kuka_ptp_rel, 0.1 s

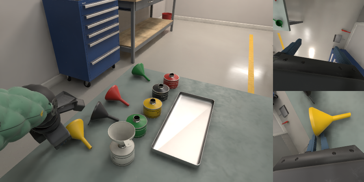R joints 62 98 -96 129 75 -38 -138, 476 -497 23, 30 29 -91, -11 -94 -34, 15. L joints 106 16 -92 69 104 -98 54, 912 -28 459, 0 0 -100, 0 100 0, 110. Torso joints 699. Camera 270 -907 460, 69 46 -55, 56 -83 1

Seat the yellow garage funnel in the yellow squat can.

R: PTP_REL {A1 -0.09, A2 -0.03, A3 -0.07, A4 -0.08, A5 -0.06, A6 0.14, A7 -0.03}
